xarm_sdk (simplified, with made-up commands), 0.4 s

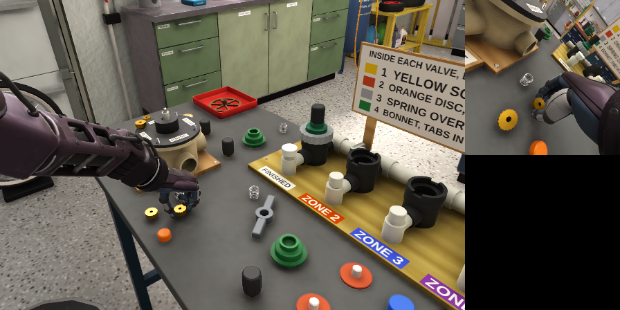R 329 -382 16, 0 0 -100, 98 -20 0, 19, tips 12 21 104, 20 53 105, 6 52 105, -8 34 55, -18 33 50. Base. Camera -13 -812 471, 65 55 -53, 62 -78 -5
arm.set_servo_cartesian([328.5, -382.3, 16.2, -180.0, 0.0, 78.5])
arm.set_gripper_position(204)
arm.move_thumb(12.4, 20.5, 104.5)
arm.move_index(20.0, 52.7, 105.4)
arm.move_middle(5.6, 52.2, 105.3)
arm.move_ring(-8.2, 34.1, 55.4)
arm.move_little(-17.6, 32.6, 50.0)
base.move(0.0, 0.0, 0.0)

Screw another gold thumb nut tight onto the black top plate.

arm.set_servo_cartesian([342.2, -374.6, 71.7, -180.1, 0.0, 81.8])
arm.set_gripper_position(31)
arm.move_thumb(13.4, 30.5, 102.5)
arm.move_index(19.0, 49.2, 104.2)
arm.move_middle(4.9, 46.5, 103.5)
arm.move_ring(-8.2, 34.1, 51.3)
arm.move_little(-16.8, 32.7, 46.5)
